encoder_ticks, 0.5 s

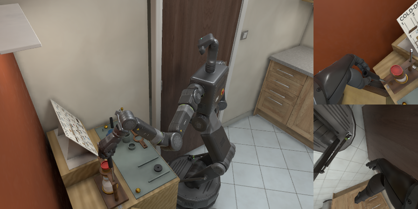R joints -15 8 -30 100 -16 -115 21, 91 -196 717, -81 -41 -42, 54 -26 -80, 96, tips 15 -12 123, 21 106 124, 4 106 125, -13 107 122, -28 104 102. L joints -25 69 84 80 44 -100 6, 175 790 1192, 1 -1 -100, -56 -83 0, 15, tips 15 -31 124, 24 -61 125, 6 -60 125, -10 -43 56, -22 -42 51. Torso joints 384. Base. Camera -422 1314 2055, 42 -68 -59, -85 -53 0
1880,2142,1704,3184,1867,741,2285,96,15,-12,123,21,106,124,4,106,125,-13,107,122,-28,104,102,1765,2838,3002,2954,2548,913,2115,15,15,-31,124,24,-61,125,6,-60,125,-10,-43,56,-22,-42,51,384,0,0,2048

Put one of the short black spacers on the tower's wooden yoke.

1879,2142,1704,3184,1868,741,2285,96,15,-12,123,21,106,124,4,106,125,-13,107,122,-28,104,102,1770,2780,2967,2983,2544,956,2118,0,16,-47,119,22,-52,122,6,-54,122,-10,-43,56,-21,-41,51,384,0,0,2048
